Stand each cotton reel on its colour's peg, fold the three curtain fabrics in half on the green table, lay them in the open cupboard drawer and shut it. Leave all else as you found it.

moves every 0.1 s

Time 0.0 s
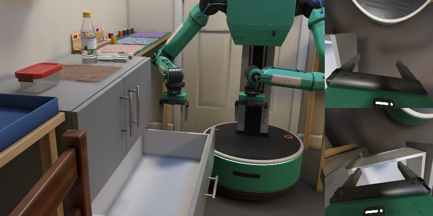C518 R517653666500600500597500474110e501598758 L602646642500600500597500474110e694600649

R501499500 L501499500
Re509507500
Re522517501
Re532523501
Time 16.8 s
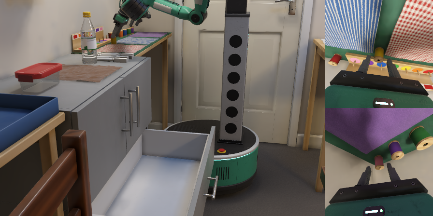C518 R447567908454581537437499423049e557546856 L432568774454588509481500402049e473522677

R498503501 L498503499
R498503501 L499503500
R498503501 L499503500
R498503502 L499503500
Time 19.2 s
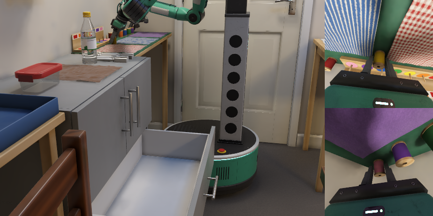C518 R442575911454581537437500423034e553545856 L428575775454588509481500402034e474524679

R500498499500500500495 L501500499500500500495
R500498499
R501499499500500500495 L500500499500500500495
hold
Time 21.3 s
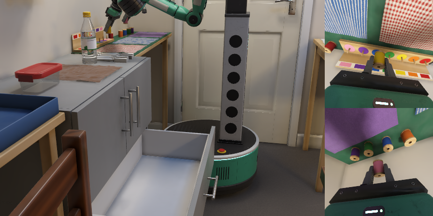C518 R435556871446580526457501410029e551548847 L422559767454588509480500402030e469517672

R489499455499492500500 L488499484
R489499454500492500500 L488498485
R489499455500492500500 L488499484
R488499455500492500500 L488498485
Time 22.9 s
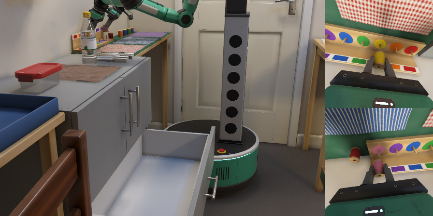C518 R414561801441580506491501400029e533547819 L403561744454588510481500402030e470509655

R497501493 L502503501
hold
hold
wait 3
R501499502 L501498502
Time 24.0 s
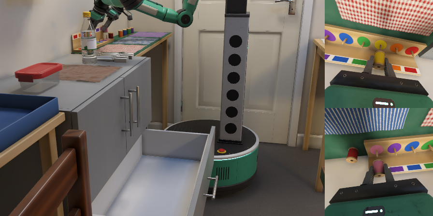C518 R414561800441580506491500400029e533547819 L403561744454588509481500402030e471509656

hold
R503500500 L501500501
R504501500 L501501501
R505502500 L501502501
R505502500 L501504501
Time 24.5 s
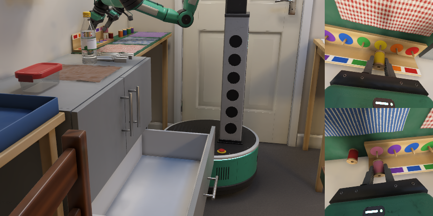C518 R415562800441580506491500400029e534547819 L403562745454588509481500402030e471509656

R505502500 L501505501
R505503500 L501504501
R504504500 L501504501
R503504501 L501504501
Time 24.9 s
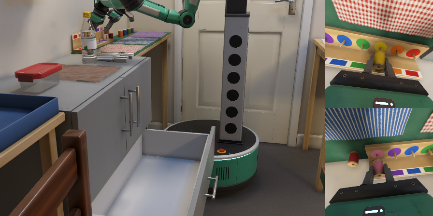C518 R416564800441580506491500400029e536548819 L403565745454588509481500402030e471510657

R502505501 L501504501
R501505501 L501504501
R501505500 L501504500
R501505501 L501504500
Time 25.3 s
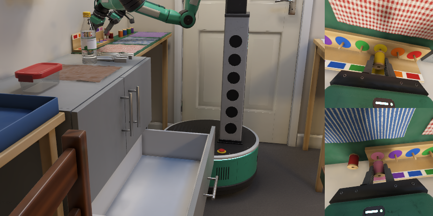C518 R416566800440580506491500400029e536548819 L403567745454588509481500402030e472511657

R502506501500500499500 L501504500
R502505501 L501504501
R502505500 L502504501
R502505500 L502503501
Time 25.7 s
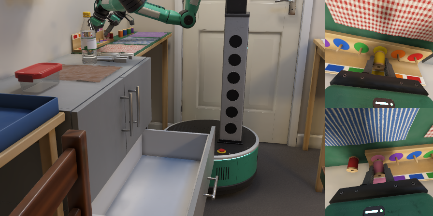C518 R416569800441580506491500400029e537548819 L403569745454588509481500402030e472512657

R502505501 L501503500
R502504501 L501503500
R502503501 L501503500
R502502501
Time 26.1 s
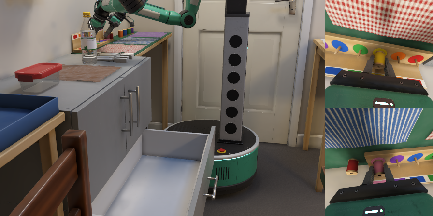C518 R416571800441580506491500400029e537548819 L403571745454588510480500402030e472513658

hold
hold
R502499501500500500518 L501498501500500500517
hold
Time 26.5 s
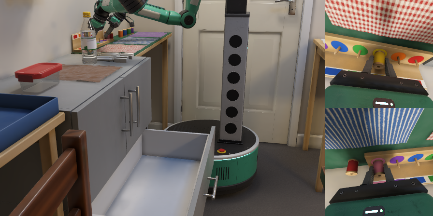C518 R416571800441580506491500400037e537548819 L403571745454588510480500402044e473513658

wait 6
R501499500
hold
hold
R501498500 L502499500
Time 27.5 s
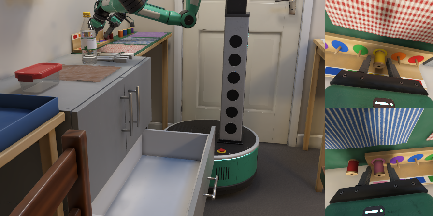C518 R416571800441581506491501400047e537548819 L403571745454588510480500402047e472513658

R503494500 L504494500
R506489499 L507488499
R510483498 L511480498
R512479499 L514476499
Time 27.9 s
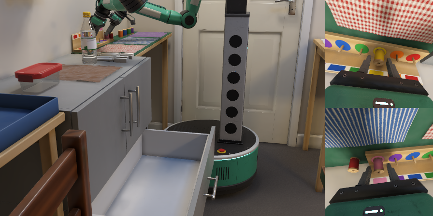C518 R418567799441581506491500400047e538549818 L405567744454588510481500402047e473512655

R515475503e502500505 L516474508499501500500e494493500
R517475510499500499500 L517477519e491496509
R516484522499501498500 L515486531500502500500e491503521
R513494532500502497500 L512495538500503500500e491507529
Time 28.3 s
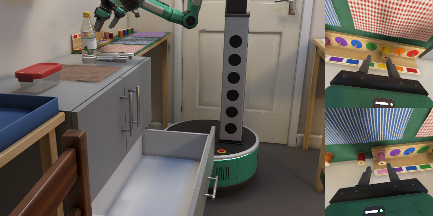C518 R425558804442581506490500400047e541549822 L412558751454588510479500402047e470511659

R512499536500502497500 L510499541500504500500e491508533
R512501536499502498500 L510500542500504500500e491507535
R512501535499502498500 L511500542500504500500
R512500535500502498500 L510499541500504500500
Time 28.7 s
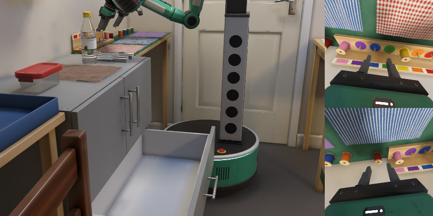C518 R429558819445584506487499401047e544550829 L415558769455588513473500404047e466514673

R511500536500502497500 L510499541500503500500
R511501536500502497500 L510500541500503500500
R511501535499502498500 L510500541500504500500e495501536
R512501535499502498500 L510499540500504500500e496499536
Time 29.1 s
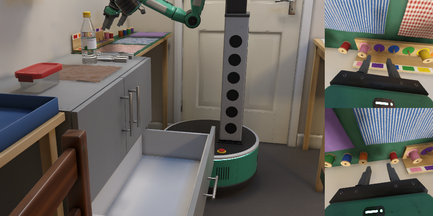C518 R433559835449586507485499401047e547549837 L419559787456589515468500405047e464516688

R512500535500502497500 L510499540500504500500e498500536
R511500535500502497500 L511500540500504500500e500500537
R511501534500502498500 L510501541500503500500e501499537
R511503533500502498500 L508502539501503500500e502498536
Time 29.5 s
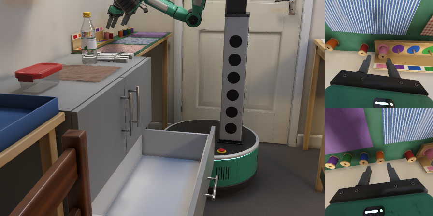C518 R438559851452587508482500402047e550548845 L422559805457589517463499407047e463515705

R510507529500501498500 L505507533
R507509523 L501511525500501501500
R505509515 L500512516
R503507509 L499510510
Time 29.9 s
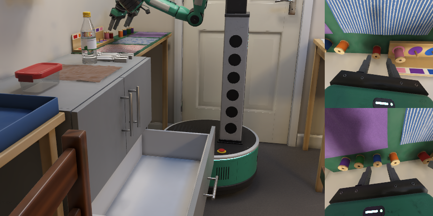C518 R440563861454588509481500402047e553547850 L423563817457588517461499408047e465515716

R502504503 L499505504
L500501500
R501499499
hold
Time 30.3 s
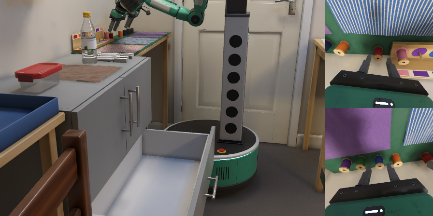C518 R441565862454588509481500402047e554547850 L422565819457588517461499408047e466516718

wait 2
R500498498 L500499498
L500499497
R500499498
hold
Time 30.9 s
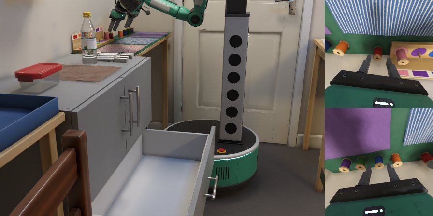C518 R440565862454588509481500402047e554547850 L422565818457588517461499408047e466516717

hold
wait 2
R500501499 L500501500
R499503499 L499503500
R498504499 L498504500
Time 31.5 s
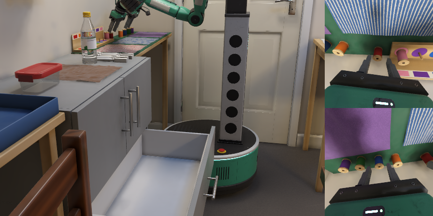C518 R440566862454588509481500402047e554547850 L422566819457588517461499408047e466516717

R498504499 L498504500
R498504499 L498504500501501500500
R499504499 L499504501
R499503499 L499504500
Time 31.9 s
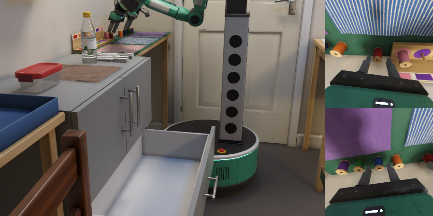C518 R439568862454588509481500402047e553547850 L421568819457588519460500408047e466516718

R498503500 L499504500
R498504500 L498504500
R499504499 L498504501
R499504499 L499504501
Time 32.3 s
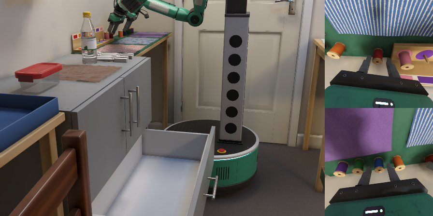C518 R438570862454588509481500402047e553547849 L420570820457588519460500408047e467517719

R498503499 L499504501
R498503499 L499504500
R498504499 L499503500
R498504499 L498504500
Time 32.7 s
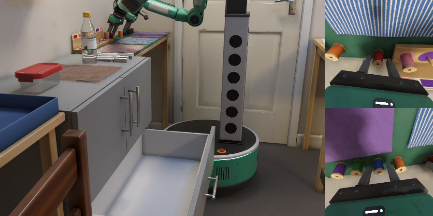C518 R437572863454588509481500402047e552548849 L419572820457588519460500408047e467517720

R498503499 L498504501
R499503500 L498504501
R499504500 L499503500
R499503499 L499503500
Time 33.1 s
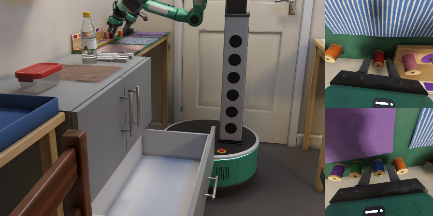C518 R436574863454588509481500402047e552548849 L418575821457588518460500408047e468517721

R499501499 L499502500
hold
hold
R501499499500500500495 L501498499500500500495
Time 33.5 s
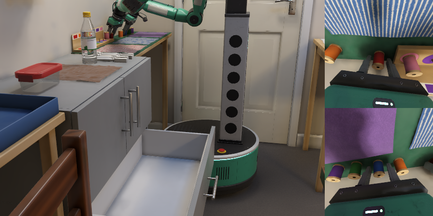C518 R436575863454588509481500402047e552548849 L417576821457588519460500408047e468517722

hold
L501499499501500500495
R501499499500500500495 L501499499
L501499499500500500495
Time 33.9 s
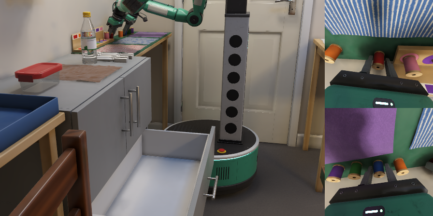C518 R436575863454588509481500402037e552548849 L417576821457588519460501408037e468517722

R501498499500500500495
L500499499500500500495
R500499499500500500495
R500499499 L500499499500500500495
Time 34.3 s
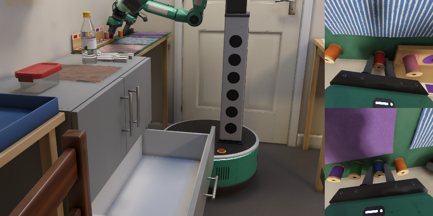C518 R436575863454588508481499402030e552547849 L417575821457588519460500408030e468517722

R500499499501500500495 L501499499
hold
R501499499
hold
hold
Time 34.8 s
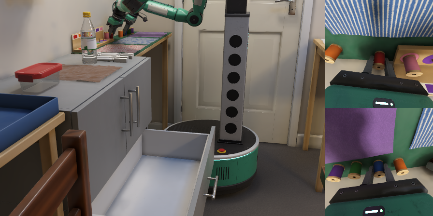C518 R436575863454588509481500402030e552547849 L417575821457588519460500408030e468517722

R501493499 L501492498
R502486499 L502484498e494494498
R503478498 L504476498e491492496
R505473496 L506471495e492493493
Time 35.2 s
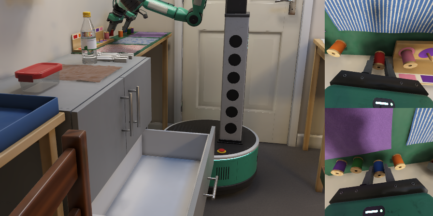C518 R436569862454588509481500402030e551547849 L418568821457588519460500408030e466515720

R510470489 L512468487e492496485
R515470481 L518469478
R517475473 L517477467500499500500
R514481467 L511484460
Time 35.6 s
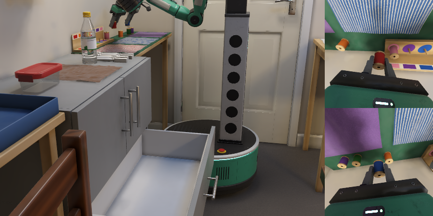C518 R443557854454588509481500402030e552548848 L425557810457588519461500408030e463515710

R504489463500499500500 L501493456500498499500
R494496460500498500500 L494498455500497499500e498499461
R488499460499498500500 L490500454500496500500e499497460
R487499460499498500500 L490500454500497500500e501498460
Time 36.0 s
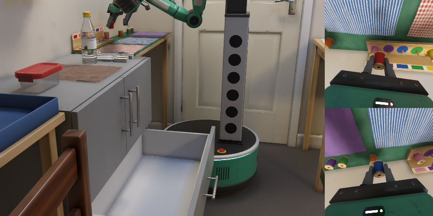C518 R440556837454588508483500401030e550549840 L423556791456588517465501406030e463515692

R488499460500498500500 L491500455500497500500e503498461
R489499460500498500500 L491500455499497500500e504496462
R488499460500498501500 L490499455499497500500e505495462
R488499461500497501500 L490500455500497500500e506494462
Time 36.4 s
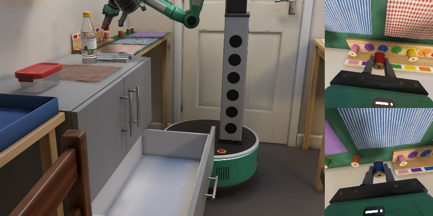C518 R435556820453588507486500401030e544549832 L419556772456588515469500405030e466514675

R488500461 L491500455500497500500e507493462
R488499461500498500500 L491499456500497500500e508491464
R488499460500498500500 L490499456500497500500e510490465
R489499461499498500500 L491500455500497500500e511490466
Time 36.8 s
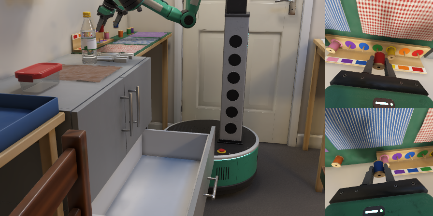C518 R430556802453588505489500401030e538548823 L414556752455588513473501404030e470510659

R489499461499498500500 L491500455499497500500e511489466
R488499461500498500500 L491499456499497501500e511488468
R488499461500498501500 L491499457500497500500e512486469
R487499462500497501500e482492488 L490500457500497500500
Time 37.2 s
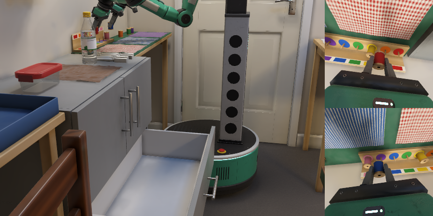C518 R425556785453588504492500400030e531546813 L411557732455588511477501403030e476505644

R485502465e477490497 L487501458500497500500
R481505470499498500500e472488502 L484504462500497500500
R478508479e472487505 L479506473
R477509489e476488502 L477509485
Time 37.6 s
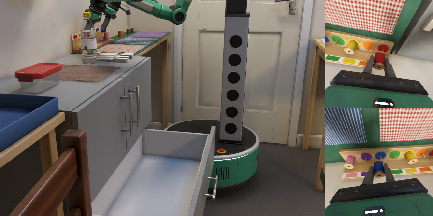C518 R416558773453588503494500400030e521541813 L403559718454588510480501402030e480500635

R481508496e483491498 L480508493
R487505498 L486505497
R495501498 L493502498
R500499499
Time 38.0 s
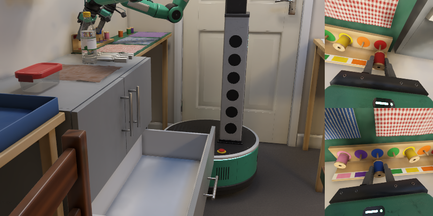C518 R411561771453588502495499400030e516539812 L397562716454588510480501402030e479500637

hold
hold
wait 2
R501499502 L501499502
L502498503
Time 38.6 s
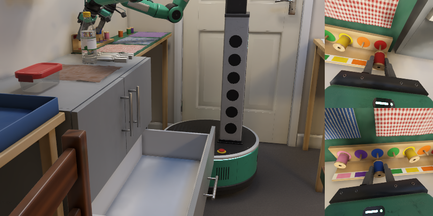C518 R411561772453588502495499400030e516539812 L397562716454588510480501402030e479500637

R501499502
hold
L501499501
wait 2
R502500500 L501500501
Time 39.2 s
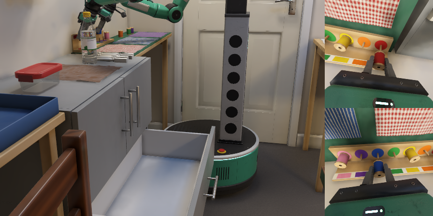C518 R411561772453588502495499400030e516539812 L397562716454588510480501402030e478500637

R503502500 L501502501
R503503499 L500503501
R502504500 L500504500
R502505500 L501504500
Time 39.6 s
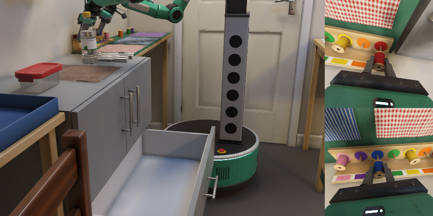C518 R411563772453588502495499400030e517539812 L397564716454588510480501402030e478501638

R502505501 L501504501
R502505501 L501504501
R501505501 L501504501
R501504500 L501504501
